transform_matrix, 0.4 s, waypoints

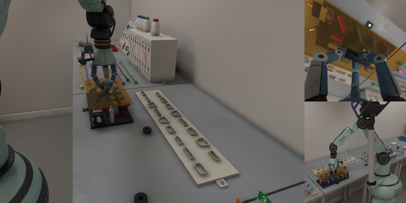R 279 357 99, 0 1 -100, 3 100 1, 26, tips 0 -32 146, 13 8 146, -13 8 146. Base. Camera 185 -399 393, 32 84 -43, 94 -35 3
matrix: -1.000 0.027 -0.001 0.279 0.027 1.000 0.007 0.357 0.001 0.007 -1.000 0.099; gripper: 0.026; thumb: 0.000 -0.032 0.146; index: 0.013 0.008 0.146; middle: -0.013 0.008 0.146
base: 0.000 0.000 0.000

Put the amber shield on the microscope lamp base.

matrix: -1.000 0.018 0.000 0.279 0.018 1.000 0.010 0.357 0.000 0.010 -1.000 0.089; gripper: 0.011; thumb: 0.000 -0.016 0.139; index: -0.010 -0.002 0.132; middle: 0.011 -0.004 0.130
